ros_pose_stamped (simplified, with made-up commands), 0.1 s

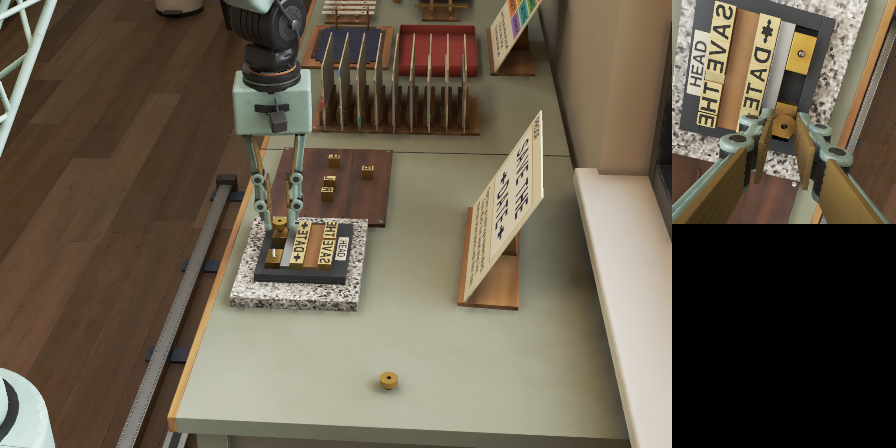R 594 -311 70, 1 0 -100, -18 98 0, 23. Base. Camera -831 -664 923, 84 15 -51, 17 -99 -2
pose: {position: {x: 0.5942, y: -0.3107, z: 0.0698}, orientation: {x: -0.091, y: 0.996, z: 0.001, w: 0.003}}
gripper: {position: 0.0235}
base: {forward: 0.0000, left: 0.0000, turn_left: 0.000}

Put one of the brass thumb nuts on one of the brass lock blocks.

pose: {position: {x: 0.5932, y: -0.3115, z: 0.0699}, orientation: {x: 0.031, y: 1.000, z: 0.001, w: 0.003}}
gripper: {position: 0.0177}
base: {forward: 0.0000, left: 0.0001, turn_left: 0.000}
